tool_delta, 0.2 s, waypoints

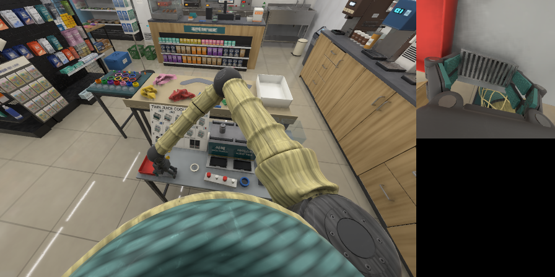R -265 827 391, 0 100 0, 99 0 -13, 99. Base. Head -21 50. Camera 848, 0 77 64, 100 0 0

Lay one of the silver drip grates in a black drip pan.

R505540470500499500489 B500500500 E500500
